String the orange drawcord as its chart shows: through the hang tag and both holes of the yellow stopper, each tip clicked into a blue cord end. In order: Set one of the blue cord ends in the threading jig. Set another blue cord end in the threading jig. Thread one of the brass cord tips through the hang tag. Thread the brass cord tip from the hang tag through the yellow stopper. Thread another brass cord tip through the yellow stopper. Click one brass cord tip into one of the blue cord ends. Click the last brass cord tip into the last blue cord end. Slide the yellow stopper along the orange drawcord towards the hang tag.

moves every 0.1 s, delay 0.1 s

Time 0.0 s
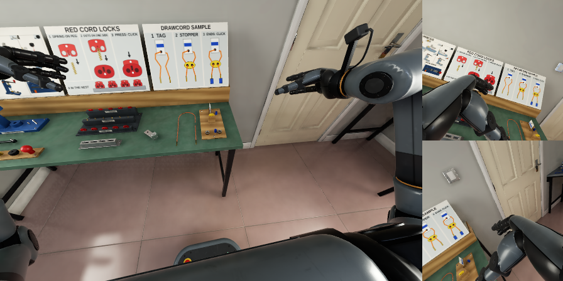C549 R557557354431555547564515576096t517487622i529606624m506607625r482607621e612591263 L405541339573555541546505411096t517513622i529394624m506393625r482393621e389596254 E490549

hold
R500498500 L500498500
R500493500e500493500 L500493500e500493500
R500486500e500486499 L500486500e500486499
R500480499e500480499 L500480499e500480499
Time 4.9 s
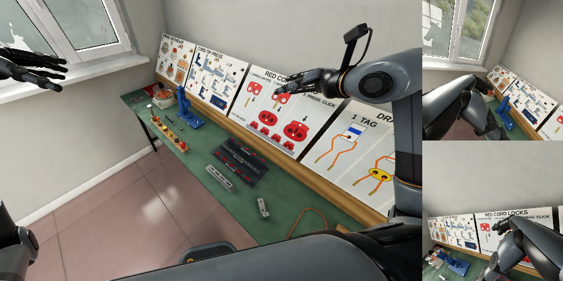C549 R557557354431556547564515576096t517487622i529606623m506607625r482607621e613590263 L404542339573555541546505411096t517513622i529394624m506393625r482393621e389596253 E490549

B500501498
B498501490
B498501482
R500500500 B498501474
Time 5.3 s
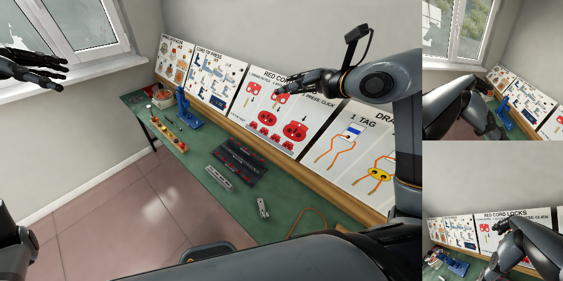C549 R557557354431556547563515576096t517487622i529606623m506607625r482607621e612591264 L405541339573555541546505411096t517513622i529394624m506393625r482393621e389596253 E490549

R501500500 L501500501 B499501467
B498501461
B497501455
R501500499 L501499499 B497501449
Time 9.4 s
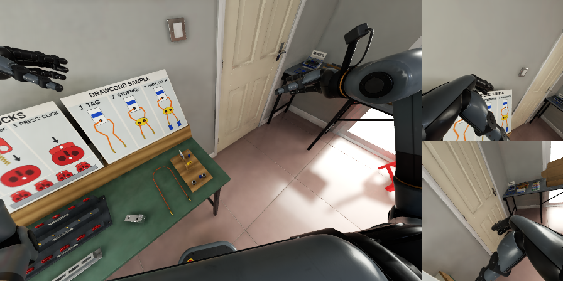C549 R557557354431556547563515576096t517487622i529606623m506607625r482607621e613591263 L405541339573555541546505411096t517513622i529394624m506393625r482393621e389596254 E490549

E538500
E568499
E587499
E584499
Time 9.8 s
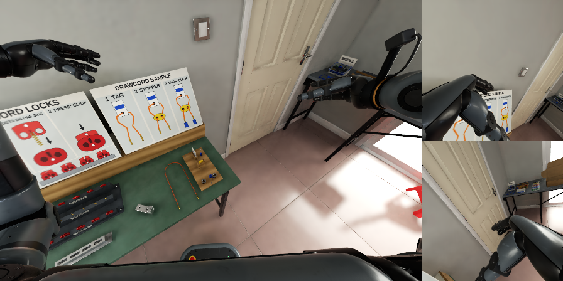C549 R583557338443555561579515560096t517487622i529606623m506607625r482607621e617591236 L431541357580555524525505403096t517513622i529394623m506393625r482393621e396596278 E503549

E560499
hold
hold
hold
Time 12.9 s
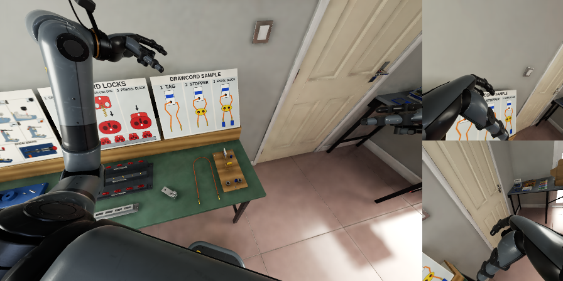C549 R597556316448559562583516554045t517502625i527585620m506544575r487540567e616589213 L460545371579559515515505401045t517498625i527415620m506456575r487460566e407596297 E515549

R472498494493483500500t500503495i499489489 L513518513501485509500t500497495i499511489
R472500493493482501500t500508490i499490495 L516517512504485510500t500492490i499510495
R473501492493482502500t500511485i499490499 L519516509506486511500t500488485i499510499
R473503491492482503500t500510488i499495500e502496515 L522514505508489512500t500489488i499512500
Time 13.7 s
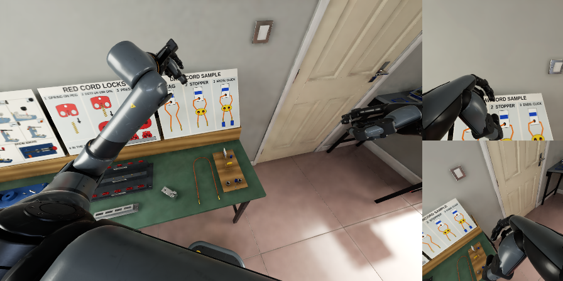C549 R574558309424562518548536580016t517522608i526565609m506544575r487540567e619584222 L475557378549571550539533414014t517478608i525437609m506456575r487460566e406594297 E515549

R478506492490488512500t500497500i500499500m500500499 L529506492515502511500t500500499i500502499m500500499
R481505494490490514500t500501500m500499500 L529507490515505510500t501498498i500508496m500500498r500500498e499500499
R483504495490492514500m500500501 L529508489515506510500t500501500i500500499m500500499r500500501e497500498
R485504495489494514500t500504500 L528509488514508510500t500497501i500498501r500500501
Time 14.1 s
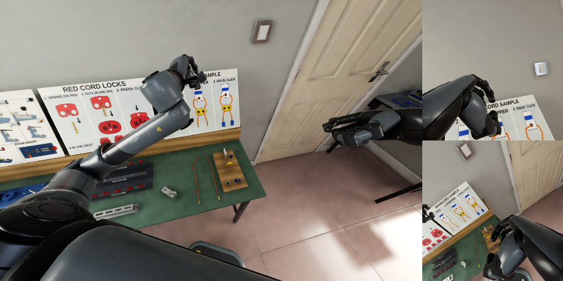C549 R564560305412547497527555579013t517524608i525564609m506543575r487540566e618586226 L487559374540566564528557423006t518472607i525442607m506456574r487460566e406594298 E515549

R485504496489495515500t501504499i500496498m500500499 L528509487514510510500t500499500i500498501m500500501r500500501
R487503497489495516500t501510496i499490495m500500497r500500498 L527512486513511510500t501493497i500507497m500500499r500500498
R489503498489496516500t500501500i500501500m500500499r500500501 L526514485512511510500t500498500i500499501m500500501r500499500e495501493
R490502499489497515500m500500501r500500501 L524516485511512510500r500500501e492498493
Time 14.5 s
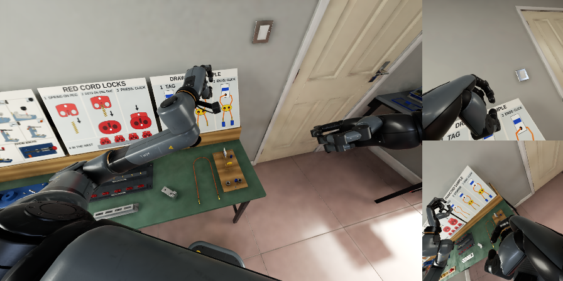C549 R557560303404521483504573569002t518533606i525558606m506544573r487540566e614593229 L501564368540557571506576436001t518467606i525443607m506456574r487460566e404595296 E515549

R491502500489498515500 L523518485510513510500r500500501
R491502500489498516500 L521521484508514511500
R492502500488498516500 L520523484507514511500
R493501501488499515500 L518525485506515511500
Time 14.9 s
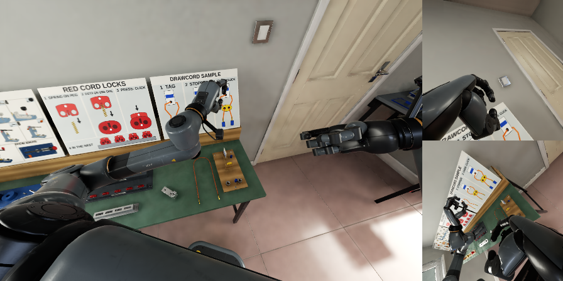C549 R553560303402495478483582555009t517529607i525564609m506544575r487540567e610599230 L510573361545554571481583448005t518469608i525439609m506456575r487460567e401594293 E515549

R494501502488499515500 L515527486504515512500
R495501503488500515500 L512530487502514513500e488487498
R496501504488500514500 L510531488501514513500e489486500
R496501504487500514500 L507533489500514513500e489483502
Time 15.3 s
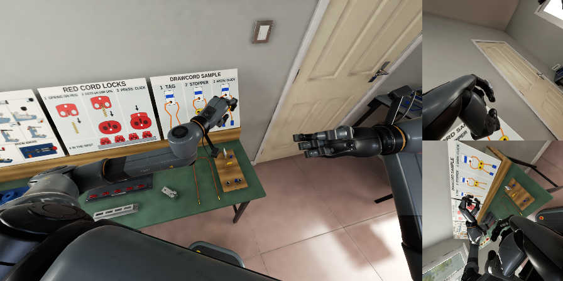C549 R551560304406470481465585540009t517529607i525564609m506544575r487540567e606604229 L517586355549560563456580459005t518469608i525439609m506456575r487460567e397591292 E515549

R496501504487500515500 L503535490498513514500
R497501503487500515500 L500537492495512514500
R497501504487500514500 L497538492494511514500
R498502505487500514500 L493538493492510514500
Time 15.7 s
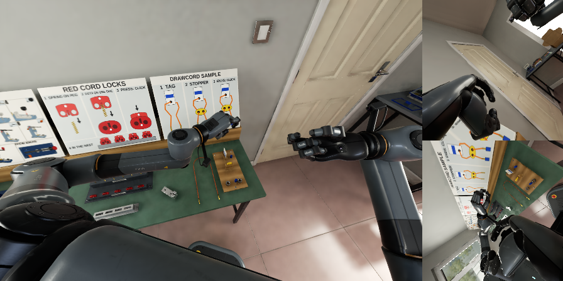C549 R550560306416447490446581524009t517529607i525564609m506544575r487540567e601609228 L517602350546573551434566465005t518469608i525439609m506456575r487460567e393582294 E515549

R498503506487501514500 L489537495490509514500
R499503506486501514500 L486536497488507514500
R500503506486501513500 L483536498487504513500
R500503507486501513500 L480534498485502512500
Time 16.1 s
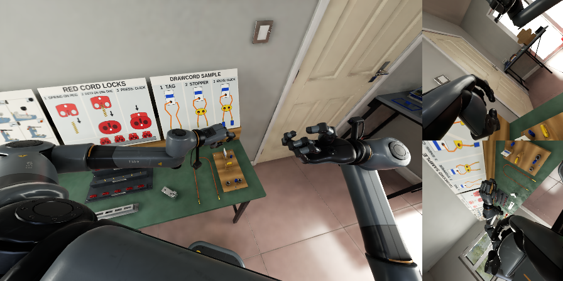C549 R550560309428430503431571509009t517529607i525564609m506544575r487540567e595613225 L511619348534588534419546464005t518469608i525439609m506456575r487460567e391569298 E515549

R500503507486500513500 L478531498484501511500
R499503507486500513500e484510494 L477527499483499509500
R499504507486501513500 L476526499483497507500
R500503507486501514500 L476523499482495505500
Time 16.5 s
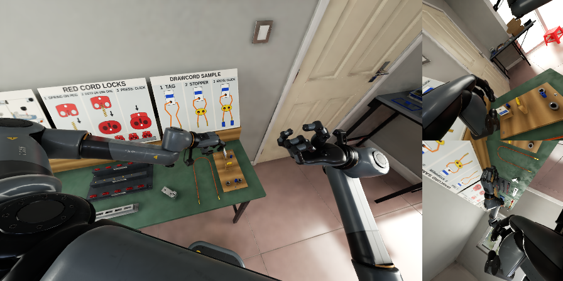C549 R550561313444420520418557496009t517529607i525564609m506544575r487540567e589617222 L501632346522597511414524455005t518469608i525439609m506456575r487460567e392557302 E515549

R500504507486501513500 L477519499482493503500
R500506507486501513500 L478516499483492501500
R501508508485501513500 L479514499484491500500
R501509509485500512500 L481512499485490499500
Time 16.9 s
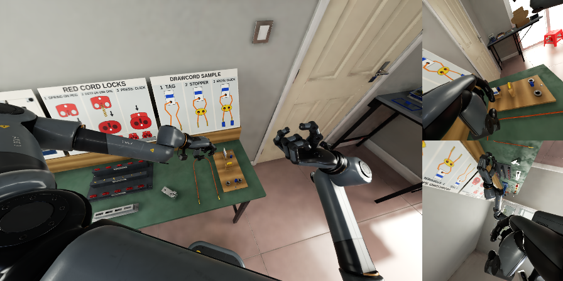C549 R551564317461416538408537487009t517529607i525564609m506544575r487540567e583620218 L491640345520597488420509441005t518469608i525439609m506456575r487460567e393549303 E515549

R501508509486500512500 L483510498487491498500
R502508509485501512500 L487507499490494499500
R501508508485501513500 L492504500494496500500
R501508508485501513500 L497502500497498500500
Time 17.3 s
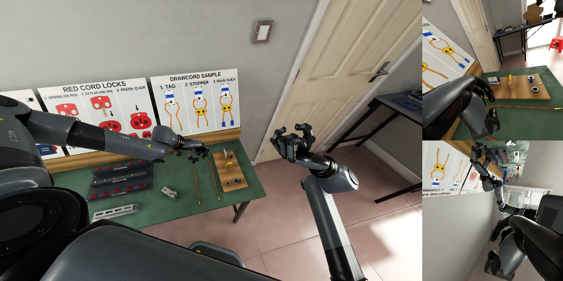C549 R552568322477421556403516482009t517529607i525564609m506544575r487540567e578622214 L486643344523594476426501432005t518469608i525439609m506456575r487460567e394545303 E515549

R501508509485500512500
R501509509485500512500
R501509509485501512500
R501510508485501512500
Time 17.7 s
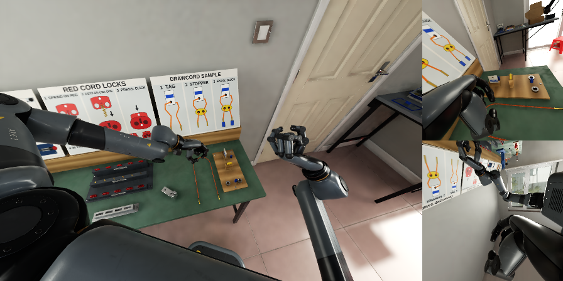C549 R553572326491432573402494482009t517529607i525564609m506544575r487540567e574623210 L485643344523594475427500432005t518469608i525439609m506456575r487460567e394545304 E515549

R500512507485501512500
R499514507485500512500
R499514507485500512500
R500515507484501512500
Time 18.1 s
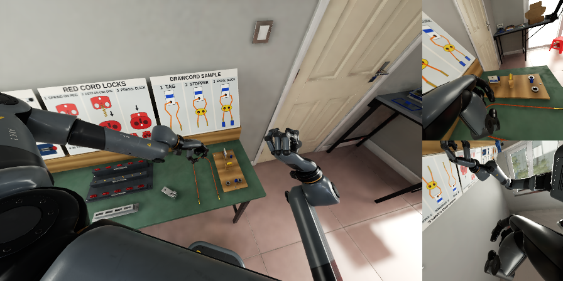C549 R553578330502450586405472486009t517529607i525564609m506544575r487540567e570623206 L485643344523594475427500432005t518469608i525439609m506456575r487460567e394545304 E515549

R500515507484501512500
R499514507485501511500
R499514508485500511500
R500514508484500512500
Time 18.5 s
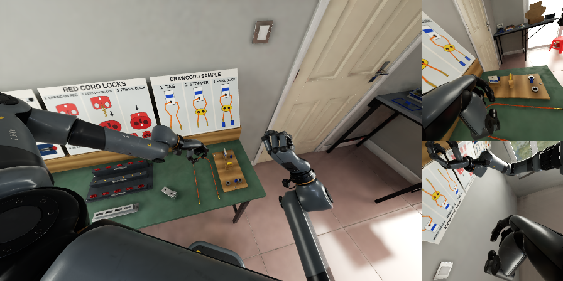C549 R553585333510469595410456495009t517529607i525564609m506544575r487540567e568623203 L485643344523594475427500432005t518469608i525439609m506456575r487460567e394545304 E515549

R500515508484501512500
R500515507485501511500
R499515506485501511500
R497515505484501511500
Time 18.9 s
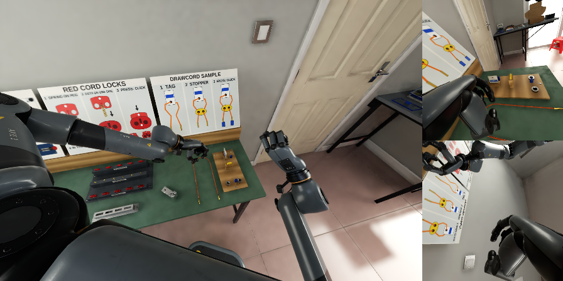C549 R553593337515497599421440510009t517529607i525564609m506544575r487540567e569622201 L485643344523594475427500432005t518469608i525439609m506456575r487460567e394545304 E515549

R496516504484501511500
R496517503484501511500
R495518502484501511500
R494518501483501510500
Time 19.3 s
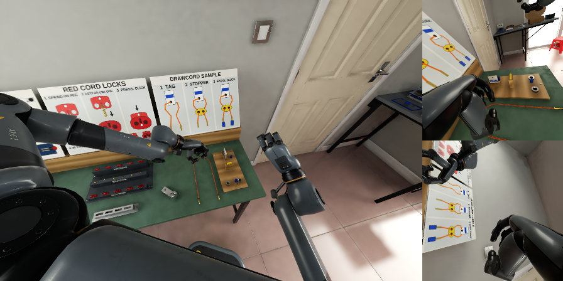C549 R552600338515520597431432525009t517529607i525564609m506544575r487540567e571621201 L485643344523594475427500432005t518469608i525439609m506456575r487460567e394545304 E515549

R494519501483501510500
R495519502484501510500
R495518502484501510500
R496512501489501507500
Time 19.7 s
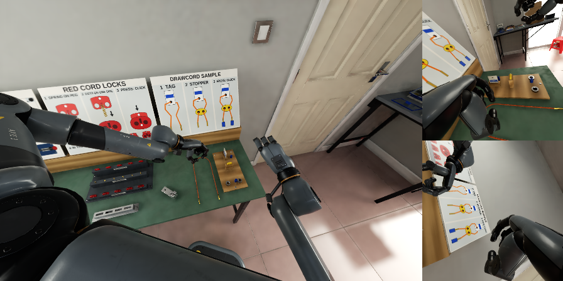C549 R549611338511547587444431545009t517529607i525564609m506544575r487540567e578620202 L485643344523594475427500432005t518469608i525439609m506456575r487460567e394545304 E515549

hold
hold
R500499500500500500500
R500500500
R498506501494500504500
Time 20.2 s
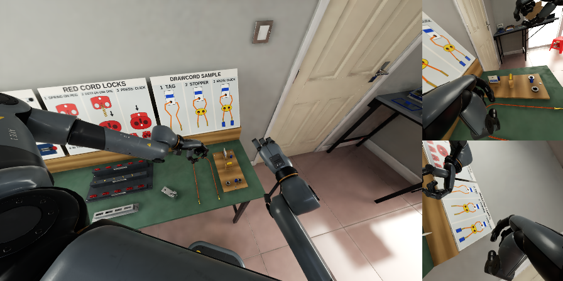C549 R549612338510551585446431548009t517529607i525564609m506544575r487540567e579619203 L485643344523594475427500432005t518469608i525439609m506456575r487460567e394545304 E515549

R496514502488501508500
R495518503485501510500
R495519502483501510500
R494519501483501509500
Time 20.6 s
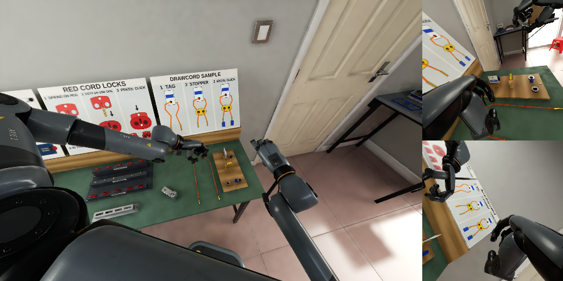C549 R547617339506564577453434558009t517529607i525564609m506544575r487540567e582619206 L485643344523594475427500432005t518469608i525439609m506456575r487460567e394545304 E515549

R493518500483502509500
R492518497482502509500
R490517495482501508500
R490516494482501507500
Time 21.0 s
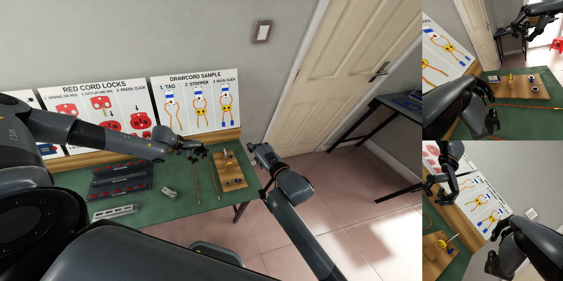C549 R544626338497581558463445575009t517529607i525564609m506544575r487540567e587617211 L485643344523594475427500432005t518469608i525439609m506456575r487460567e394545304 E515549

R489516494482501507500
R489516494482501507500
R489516494482501506500
R490517494481502506500
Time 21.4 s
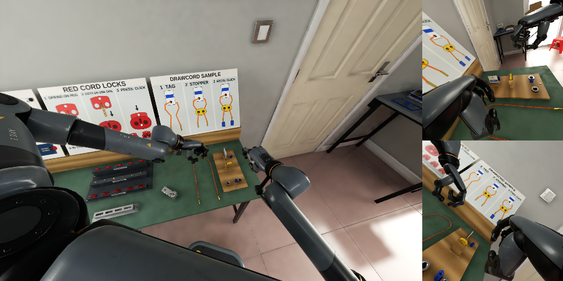C549 R539634334488593535470463588009t517529607i525564609m506544575r487540567e589617218 L485643344523594475427500432005t518469608i525439609m506456575r487460567e394545304 E515549

R490518494481502507500
R490518494482501507500
R489517494482501507500
R490516494483501507500
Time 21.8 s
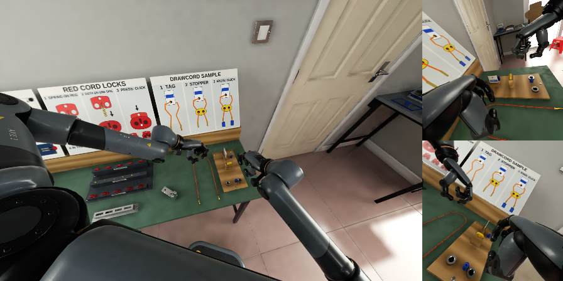C549 R534643330478597506475489596009t517529607i525564609m506544575r487540567e589617226 L485643344523594475427500432005t518469608i525439609m506456575r487460567e394545304 E515549

R491515495484501506500
R493512496487501505500
R495509497490501503500
R497505499495501502500
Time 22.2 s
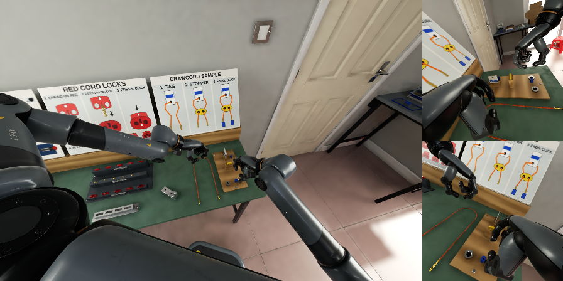C549 R530649327470594485477508597009t517529607i525564609m506544575r487540567e587618231 L485643344523594475427500432005t518469608i525439609m506456575r487460567e394545304 E515549

hold
R500500499500500500500
hold
hold
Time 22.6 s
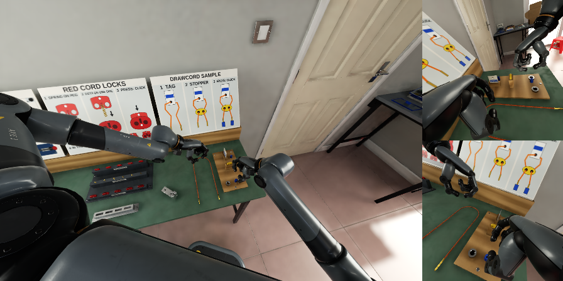C549 R529650327469593483478510597009t517529607i525564609m506544575r487540567e587618231 L485643344523594475427500432005t518469608i525439609m506456575r487460567e394545304 E515549

hold
R500504500
R500510500
R500518499
R501523498499500499500
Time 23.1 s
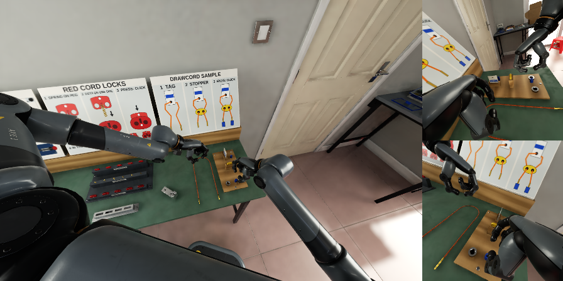C549 R529652327469593483478510597009t517529607i525564609m506544575r487540567e587618231 L485643344523594475427500432005t518469608i525439609m506456575r487460567e394545304 E515549

R501522498
R500518499
R499513499
R499510499
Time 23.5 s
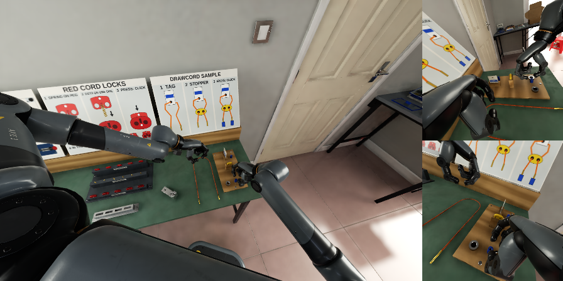C549 R529661326470594482478512597009t517529607i525564609m506544575r487540567e585619229 L485643344523594475427500432005t518469608i525439609m506456575r487460567e394545304 E515549

R500507500
R500504500
hold
hold
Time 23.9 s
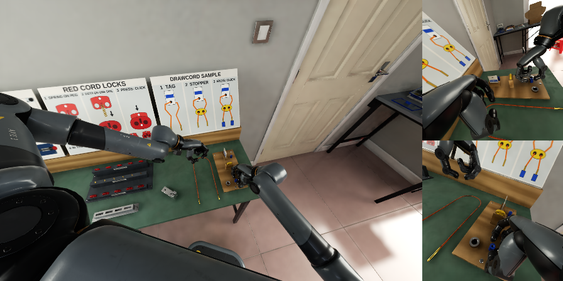C549 R529664326470594482478512597009t517529607i525564609m506544575r487540567e585619229 L485643344523594475427500432005t518469608i525439609m506456575r487460567e394545304 E515549

hold
Rt500505500i500495500
hold
Ri500495500
Rt500502500i500495500
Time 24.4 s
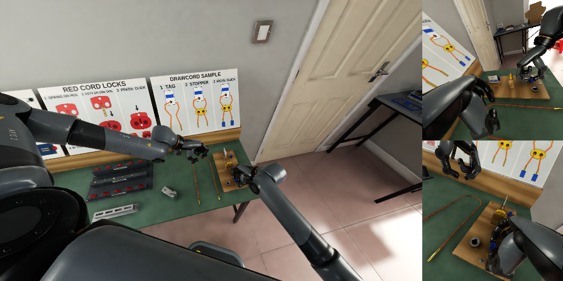C549 R529664326470594482478511597002t517533607i525559609m506544575r487540567e585619229 L485643344523594475427500432005t518469608i525439609m506456575r487460567e394545304 E515549

Ri500495500
Rt500498500i500500499
Rt500501498i500499498m500500498r500500498
Rt501502498m500500497r500500497
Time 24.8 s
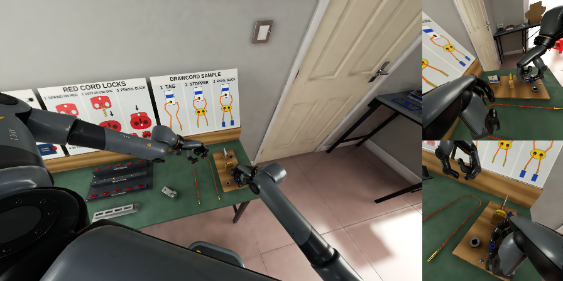C549 R529664326470594482478511597002t517532607i525557608m506544574r487540566e585619229 L485643344523594475427500432005t518469608i525439609m506456575r487460567e394545304 E515549

Rt501504498i500497499m500500497r500500497
Rt501503500m500500497r500500497
Rm500500497r500500497
Ri500497499m500500497r500500497
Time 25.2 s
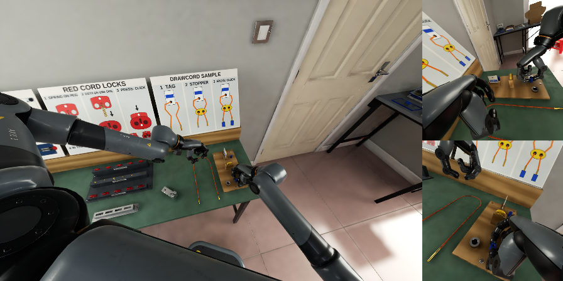C549 R529664326470594482478511597000t517533607i525557608m506544570r487540562e585619229 L485643344523594475427500432005t518469608i525439609m506456575r487460567e394545304 E515549

Rt500503499m500500497r500500497
R500498500i499496499m500500497r500501498
R500494500m500500497r500501498
R498490499
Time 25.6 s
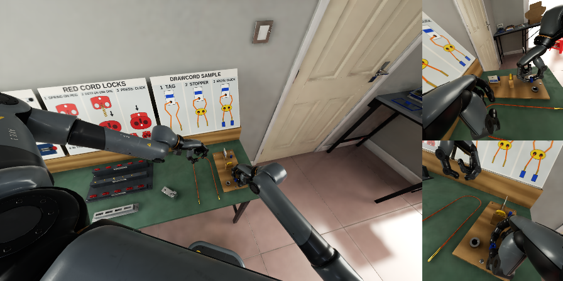C549 R529663326470594482478511597000t517534607i525556609m506544566r487541559e585619229 L485643344523594475427500432005t518469608i525439609m506456575r487460567e394545304 E515549

R494488497501500501500
R487490495503500501500t501504499m500501499r500501499
R479495493505500501500
R478500493505499501500
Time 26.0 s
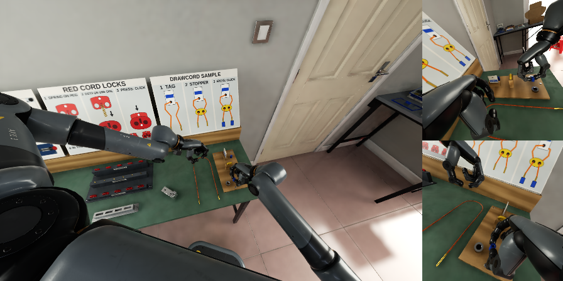C549 R525659325469594485478508597000t517534607i525556609m506544565r487542558e584619228 L485643344523594475427500432005t518469608i525439609m506456575r487460567e394545304 E515549

R485504495503500501500
R493505498502500501500
L500500500
R500501500
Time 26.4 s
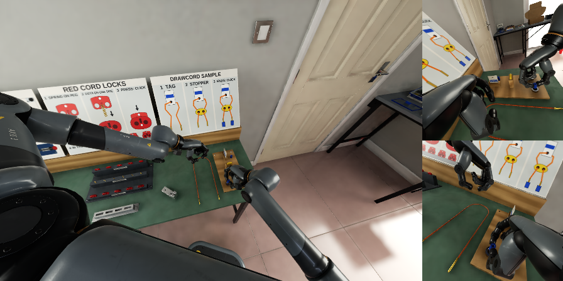C549 R520660323468594489477503597000t517534607i525556609m506545565r487542558e581621225 L485643344523594475427500432005t518469608i525439609m506456575r487460567e394545304 E515549

hold
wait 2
R500501499
R499503499
R499506499
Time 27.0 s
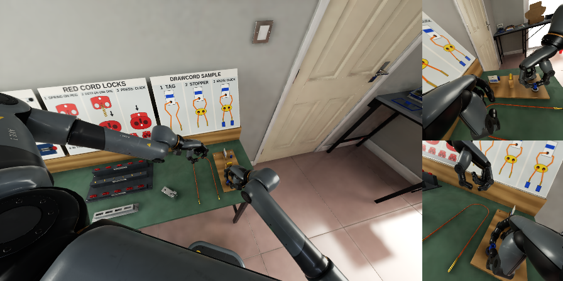C549 R520661323468594489477503597000t517534607i525556609m506545565r487542558e581621225 L485643344523594475427500432005t518469608i525439609m506456575r487460567e394545304 E515549

R499507499
R500505499
R500505500
hold
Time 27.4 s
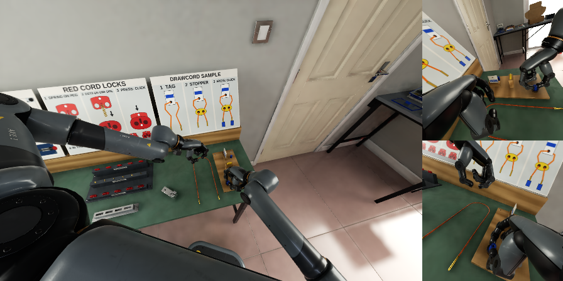C549 R519663323468594489477503597000t517534607i525556609m506545565r487542558e580621224 L485643344523594475427500432005t518469608i525439609m506456575r487460567e394545304 E515549

Rt502503499i500495497
hold
hold
Rt501502500i500498499
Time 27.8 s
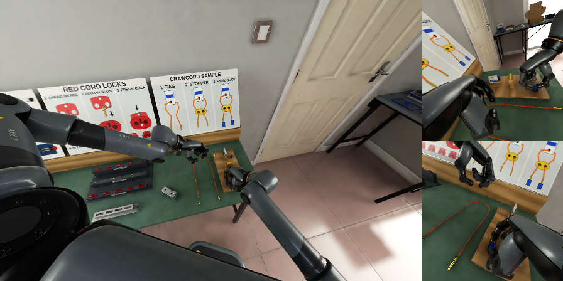C549 R519663323468594489477503597000t517534607i525556609m506545565r487542558e580621224 L485643344523594475427500432005t518469608i525439609m506456575r487460567e394545304 E515549

Rt499500500i500500501
Rt499499500i500501500
Rt500498500i500502500
Rt500497500i500503499
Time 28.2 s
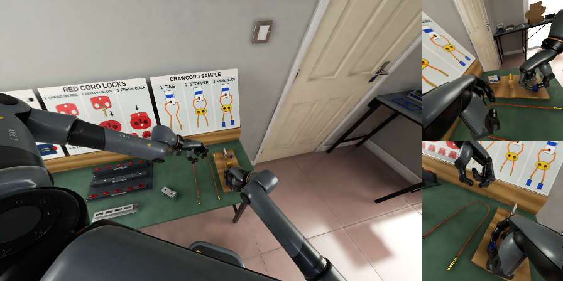C549 R519663323468594489477503597001t517533606i525557610m506545565r487542558e580621224 L485643344523594475427500432005t518469608i525439609m506456575r487460567e394545304 E515549

R500501499t500496501i500503500
Rt500493501i501507500m500499504r500499503
Rt500493502m500499507r500499505
Rt500493502m500499507r500499505
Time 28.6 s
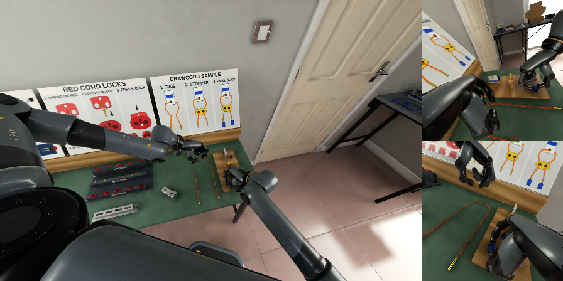C549 R519663323468594489477503597008t517529606i525563609m506544567r487541559e580621224 L485643344523594475427500432005t518469608i525439609m506456575r487460567e394545304 E515549

Rt500498501i500501500m500500505r500499505
Rt500503500i500499500m500500503r500499504
Rm500500502
hold
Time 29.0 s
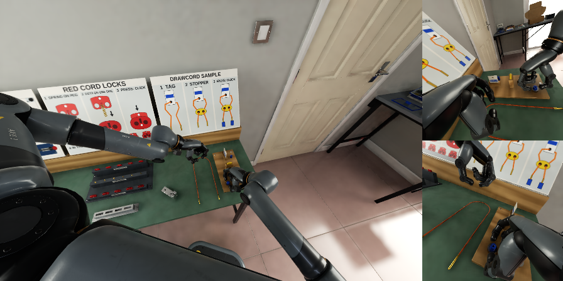C549 R519664323468594489477503597011t517527608i526564609m506543574r487540566e580621224 L485643344523594475427500432005t518469608i525439609m506456575r487460567e394545304 E515549

hold
R500498500
R500496500
R501492500
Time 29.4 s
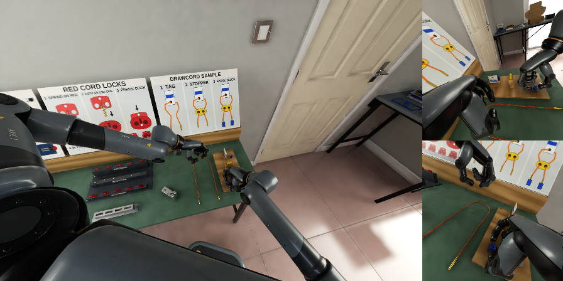C549 R519663323468594489477503597009t517528608i525564609m506543574r487540566e580621224 L485643344523594475427500432005t518469608i525439609m506456575r487460567e394545304 E515549

R501486499
R504481504499500499500
R509478512
R513479525498500500500
